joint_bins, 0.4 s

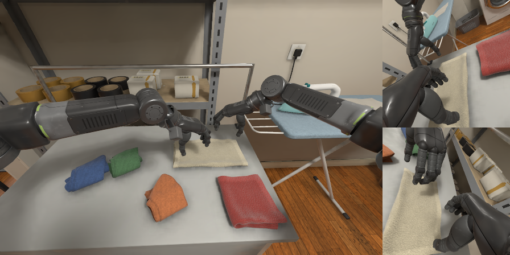R joints 108 35 -98 65 126 -58 -45, 644 -145 912, 4 8 -100, 39 92 8, 72, tips 15 3 124, 21 90 125, 4 90 125, -12 91 122, -28 92 108. L joints 112 29 -99 94 98 -45 4, 545 -15 915, 5 -7 -100, -47 88 -9, 72, tips 15 -3 124, 21 -90 126, 4 -90 126, -13 -91 122, -28 -91 109. Torso joints 182. Base. Head 0 27. Camera 171 -1 1278, 80 0 -60, 0 -100 0

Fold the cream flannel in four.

121 99 131 91 142 103 87 193 128 128 128 128 128 128 128 128 128 128 128 128 128 128 128 112 106 142 97 153 111 70 193 128 128 128 128 128 128 128 128 128 128 128 128 128 128 128 128 128 128 128 128 128
